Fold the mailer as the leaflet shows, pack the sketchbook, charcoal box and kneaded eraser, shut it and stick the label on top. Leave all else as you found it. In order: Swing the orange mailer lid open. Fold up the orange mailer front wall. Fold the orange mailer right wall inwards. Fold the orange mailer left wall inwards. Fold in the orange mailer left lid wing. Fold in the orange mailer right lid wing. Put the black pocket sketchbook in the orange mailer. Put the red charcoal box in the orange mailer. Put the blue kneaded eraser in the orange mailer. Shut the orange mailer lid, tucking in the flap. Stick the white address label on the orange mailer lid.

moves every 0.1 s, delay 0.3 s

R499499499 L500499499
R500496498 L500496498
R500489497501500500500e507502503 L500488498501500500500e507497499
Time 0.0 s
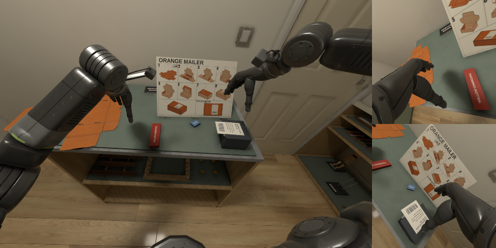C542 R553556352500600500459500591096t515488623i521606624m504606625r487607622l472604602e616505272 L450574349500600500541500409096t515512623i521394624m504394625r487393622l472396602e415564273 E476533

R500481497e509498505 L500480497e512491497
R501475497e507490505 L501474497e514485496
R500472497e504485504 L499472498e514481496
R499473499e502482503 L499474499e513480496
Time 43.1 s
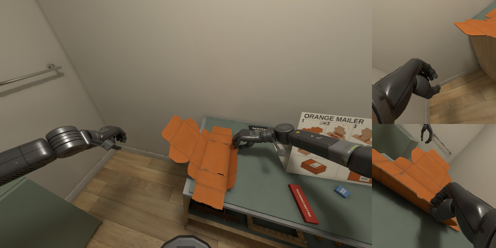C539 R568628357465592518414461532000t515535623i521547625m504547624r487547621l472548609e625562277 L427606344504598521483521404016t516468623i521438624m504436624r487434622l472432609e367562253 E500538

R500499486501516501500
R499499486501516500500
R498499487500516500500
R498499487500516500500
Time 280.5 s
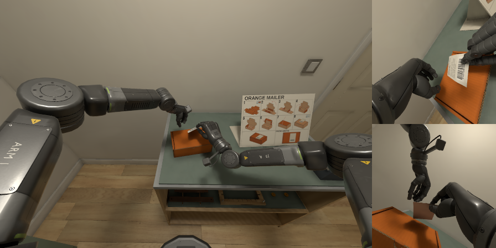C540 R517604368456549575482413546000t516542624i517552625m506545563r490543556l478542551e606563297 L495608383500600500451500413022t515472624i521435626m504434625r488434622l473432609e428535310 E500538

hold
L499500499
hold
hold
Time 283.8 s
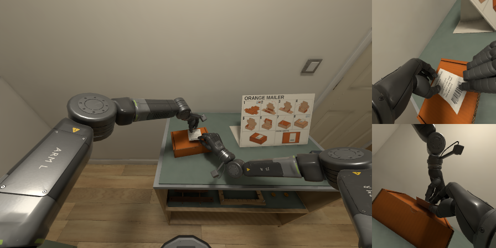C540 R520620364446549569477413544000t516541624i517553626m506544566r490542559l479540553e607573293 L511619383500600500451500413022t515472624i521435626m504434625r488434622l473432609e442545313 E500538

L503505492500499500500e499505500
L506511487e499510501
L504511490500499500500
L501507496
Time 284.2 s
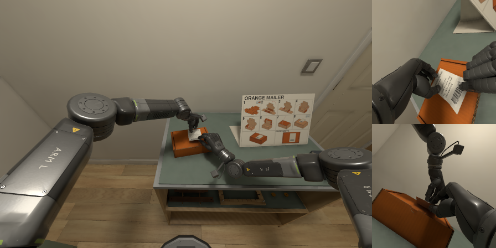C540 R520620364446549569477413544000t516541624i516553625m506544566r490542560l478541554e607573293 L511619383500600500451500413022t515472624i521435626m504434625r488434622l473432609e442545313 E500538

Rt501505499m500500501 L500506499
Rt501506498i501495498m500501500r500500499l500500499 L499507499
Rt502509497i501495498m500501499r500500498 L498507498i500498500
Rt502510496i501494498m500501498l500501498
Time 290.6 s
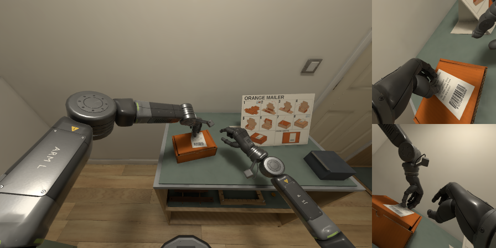C539 R548604357446549569477413543013t515527624i515566626m507543575r490540566l479539560e608616244 L516621374500600500459500409022t515471624i521435625m504435625r488434622l473433609e442545313 E500538

hold
R499498498
R498497498 L499498498
R500497498500500499500 L499498497500499500500
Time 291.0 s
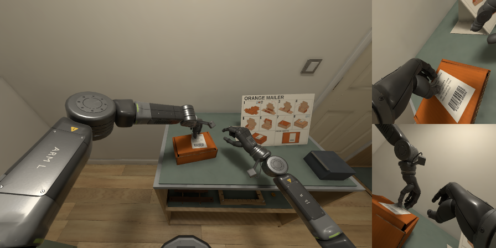C540 R548604357446549569477413544013t515527624i515566626m507543575r490540566l479539560e608616243 L516621374500600500459500409023t515472624i521435625m504435625r488434622l473433609e442545313 E500538

R514493499 L500501493t501500500
R529489500 L502506488t500499500
R537487500 L502509490
R536488501 L500511496
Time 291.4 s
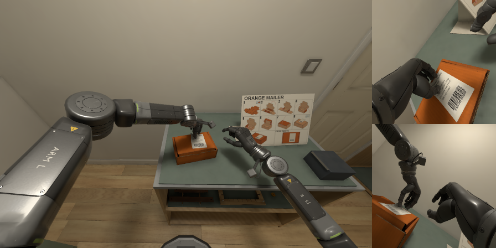C540 R549604356447549569476413544013t515527624i515566626m507543575r490540566l479539560e609615243 L516621373500600500460500408023t515472624i521435625m504435625r488434622l473433609e442544313 E500538

R521492500 L499508499
R506497500 L499504498i501499501
L498498498
L499492496m499499501
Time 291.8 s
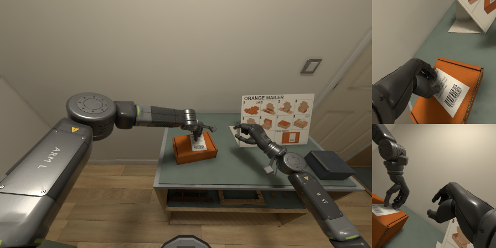C539 R564599357447549569476413543013t515527624i515566626m507543575r490540566l479539560e612613241 L517624371500600501460501408020t514471624i520436625m504436625r488434622l473433609e442546314 E500538

L503491487
L506493478
L505499477
L503505483e498508501
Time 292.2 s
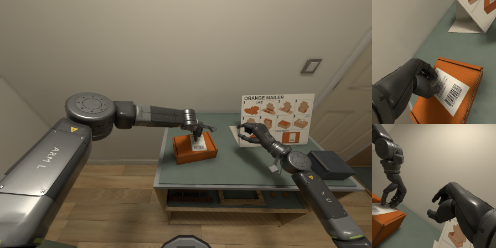C540 R564599357447549569476413544013t515527624i515566626m507543575r490540566l479539560e612613241 L517622370500600500460500408022t514471624i521434626m504434626r488434622l473433609e441544313 E500538

L501510491e498512501
L500510498e501510501
L499506500m501500500
hold
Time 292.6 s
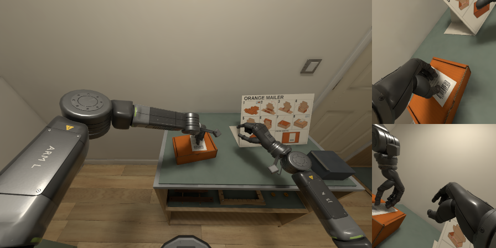C539 R564599357447549569476413544013t515527624i515566626m507543575r490540566l479539560e612613241 L519623362500600500460500408022t515471624i521434626m503434626r488434622l473433609e440545313 E500538

R500499500 L499499499i499499500
L498492499t501501500m500498500
L498487499i500499500m500499500
L499482499
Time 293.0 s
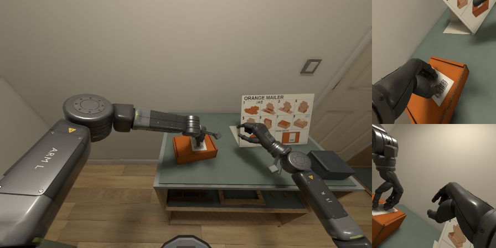C539 R564598357447549569476413543013t515527624i515566626m507543575r490540566l479539560e612613242 L519624362500600501460501408021t514471624i521436625m504436625r488434622l473433609e440546314 E500538

L500471498
L497461498e494476496
L484466494i500501500e484476494
L472475488e471481492
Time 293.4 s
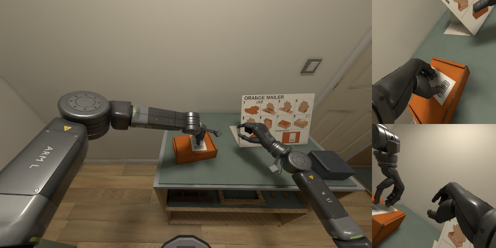C540 R564599357447549569476413544013t515527624i515566626m507543575r490540566l479539560e612613241 L519619361500600500460500408023t515472624i521434625m504434625r488434622l473433609e439543313 E500538

L466482486e465485490
L465483486
L465482486
L468483486
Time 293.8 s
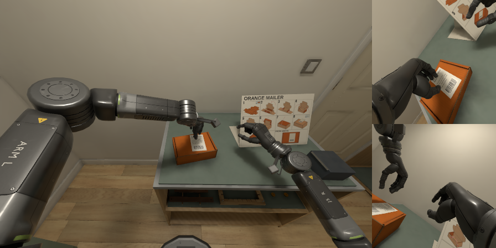C539 R564599357447549569476413544013t515527624i515566626m507543575r490540566l479539560e611613241 L513606359500600500460500408023t515472624i521435625m504434625r488434622l473433609e431534310 E500538

L481489491
L493496497
L499500499
hold
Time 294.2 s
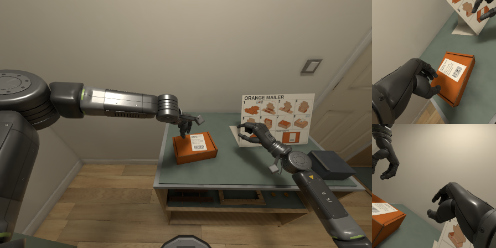C540 R565598357447549569476413544013t515527624i515566626m507543575r490540566l479539560e612613241 L499598353500600500460500408023t515472624i521435625m504434625r488434622l473433609e416529305 E500538

hold
hold
R498498498
R498497498
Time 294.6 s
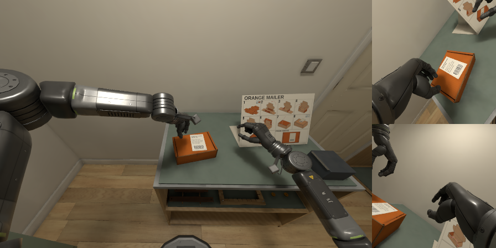C540 R565598357447549569476413544013t515527624i515566626m507543575r490540566l479539560e612613241 L497598352500600500460500408023t515472624i521435625m504434625r488434622l473433609e415529304 E500538

hold
hold
L514510501500502500500
L529521503500503500500e527510513
R499499499 L535526503500503500500e533512514
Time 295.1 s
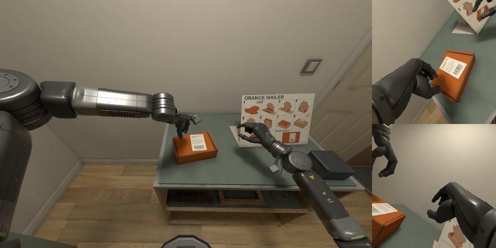C540 R564598357447549569476413544013t515527624i515566626m507543575r490540566l479539560e612613241 L497598352500600500460500408023t515472624i521435625m504434625r488434622l473433609e415529304 E500538

L535526503500503499500
R499499499 L531526502501503499500
L525526501501502499500
L513526501
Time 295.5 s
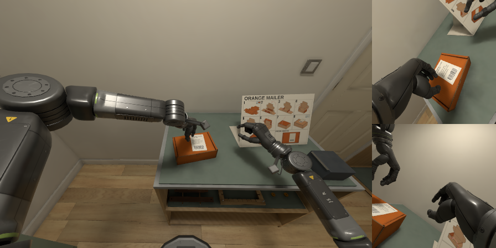C539 R564598357447549569476413544013t515527624i515566626m507543575r490540566l479539560e612613241 L507606354499600499457499410023t515472624i521435625m504434625r488434622l473433609e425533309 E500538

L503525500e508514503
L499518499
L499510499
L499507499
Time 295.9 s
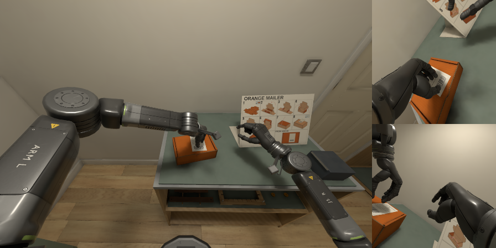C539 R564599357447549569476413544013t515527624i515566626m507543575r490540566l479539560e612613241 L518618355500600500454500411023t515472624i521435625m504434625r488434622l473433609e435542312 E500538

L499507499
L499505499
L499506498t500499500i500499500
hold
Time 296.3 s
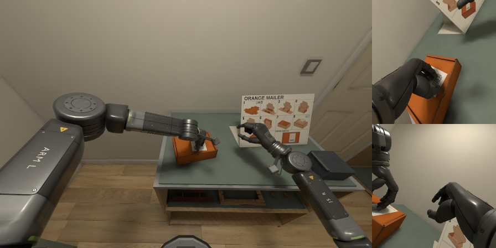C539 R564598357447549569476413544013t515527624i515566626m507543575r490540566l479539560e612613241 L518624355501600500454500411023t515472624i521436625m504434625r488434622l473433609e436546313 E500538

L498506498i500498501
hold
Lt500498500i500497501m499499501
hold
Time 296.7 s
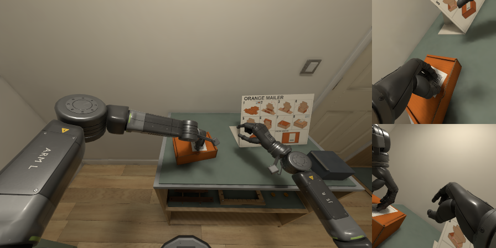C539 R564598357447549569476413544013t515527624i515566626m507543575r490540566l479539560e612613241 L519624356501600501454501411022t515473624i521436625m504435625r488434622l473433609e436546313 E500538

Lt499500500
R499498500t500497500i500503500 L498505498t500504500i501493501m500496501r500497500l500496500
R497495498t500492500i500509500 L499499499t500511500i501486501m500489501r500491500l500491500
R495492495t500487500i500514500 L500492499t500517500i501478500m500481501r500489500l500488500
R495491494t500484500i500517500 L500482500t500517500i500473499m500481501r500487500l500485500
R494490493t500485500i500515500e505495497 L498472499t500515500i500485499m500484499r500486500l500487500
R494490493t500490500 L492466494t500509500i500496500m500493499r500488500
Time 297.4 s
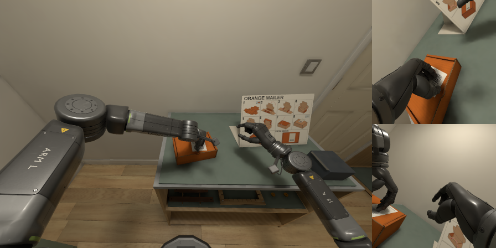C539 R564598357447549569476413543018t515524624i515569626m507543575r490540566l479539560e613612241 L519624355501600501454501411029t515476624i521432625m504432625r488430622l473428609e436546313 E500538

R494490493e503497499 L486463489t500504500e484473493
R494490493e509491498 L477467486l500498499
R495491494 L470474484i500501500
R497494496 L465479483
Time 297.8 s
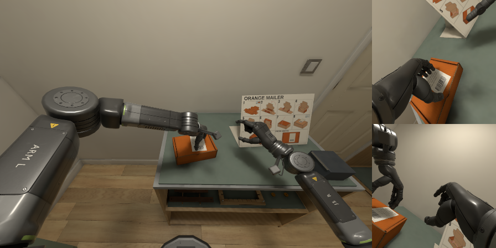C539 R562594354447549569476413544046t515505624i515589626m506543575r490540566l479539560e616609239 L517612354500600500454500411071t515495624i521409625m504410625r488412622l473411609e431536311 E500538

R498497498 L463482482
L463484481l499496499e464489482
L462484481e465488479
L462483481
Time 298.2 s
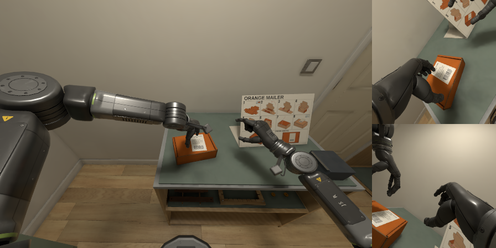C539 R560591352447549569476413544047t515504624i515589626m506543575r490540566l479539560e619606239 L504601347501600501454501411070t515496624i521410625m504410625r488410622l474412610e416530305 E500538

L465484483
L478490489
L492497496
hold
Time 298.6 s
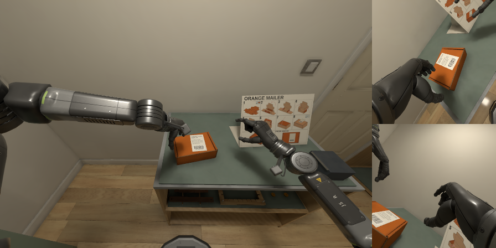C539 R560591352447549569476413544047t515504624i515589626m506543575r490540566l479539560e619606239 L488594339501600501454501411070t515496624i521410625m504410625r488410622l473409608e400526295 E500538

hold
hold
hold
R500499500
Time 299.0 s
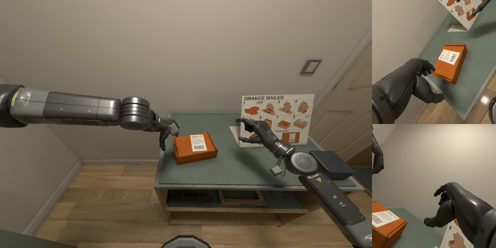C539 R560591352447549569476413544047t515504624i515589626m506543575r490540566l479539560e619606239 L484593337500600500454500411070t515496624i521410625m504410625r488410622l473408608e398526294 E500538

hold
hold
hold
hold
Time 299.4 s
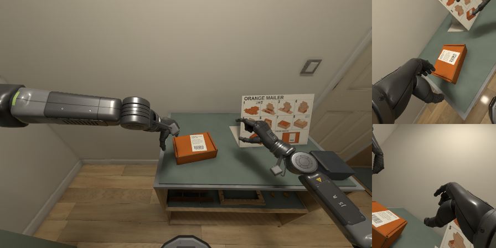C539 R561591352447549569476413544047t515504624i515589626m506543575r490540566l479539560e619606239 L484593337500600500454500411070t515496624i521410625m504410625r488410622l473408608e399526294 E500538

hold
hold
hold
hold
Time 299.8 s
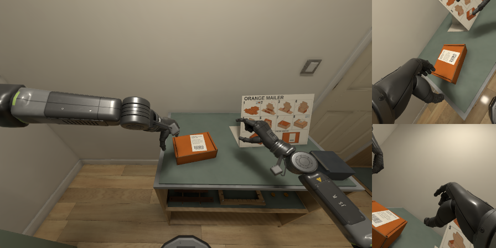C539 R561591352447549569476413544047t515504624i515589626m506543575r490540566l479539560e619606239 L484593337500600500454500411070t515496624i521410625m504410625r488410622l473408608e399526294 E500538

hold
hold
hold
hold
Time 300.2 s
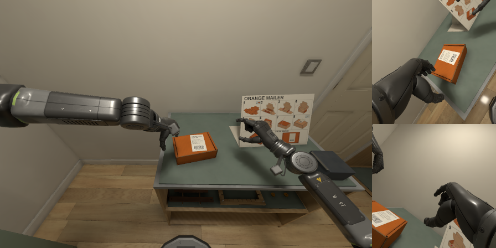C539 R561591352447549569476413544047t515504624i515589626m506543575r490540566l479539560e619606239 L484593337500600500454500411070t515496624i521410625m504410625r488410622l473408608e399526294 E500538

done
